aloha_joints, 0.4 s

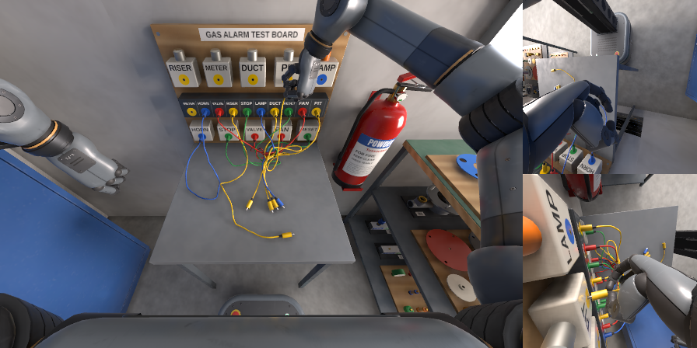R joints 89 54 -66 67 -73 84 -8, 668 -72 1043, 56 63 -53, -48 -28 -83, 0, tips 15 38 107, 24 52 110, 6 45 63, -14 43 57. L joints 82 127 -82 125 -66 69 56, 408 372 955, 62 30 -73, 44 63 64, 6, tips 18 -30 108, 25 -62 109, 6 -44 75, -13 -40 67. Torso joints 530. Base. Head 0 50. Camera 127 0 1281, 65 0 -76, 0 -100 0
[1.432, 2.208, -1.436, 2.174, -1.159, 1.213, 0.985, 0.07, 0.018, -0.030, 0.108, 0.025, -0.062, 0.109, 0.006, -0.044, 0.075, -0.013, -0.040, 0.067, 1.558, 0.940, -1.147, 1.170, -1.279, 1.466, -0.137, 0.00, 0.015, 0.038, 0.107, 0.024, 0.052, 0.110, 0.006, 0.045, 0.063, -0.014, 0.043, 0.057, 0.530, 0.000, 0.000, 0.000, -0.001, 0.869]

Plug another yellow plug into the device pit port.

[1.432, 2.209, -1.437, 2.175, -1.158, 1.212, 0.984, 0.07, 0.018, -0.030, 0.108, 0.025, -0.062, 0.109, 0.006, -0.044, 0.074, -0.013, -0.040, 0.066, 1.572, 0.963, -1.148, 1.195, -1.310, 1.464, -0.177, 0.00, 0.020, 0.052, 0.099, 0.023, 0.037, 0.099, 0.006, 0.045, 0.063, -0.014, 0.043, 0.057, 0.531, 0.000, 0.000, 0.000, -0.002, 0.869]
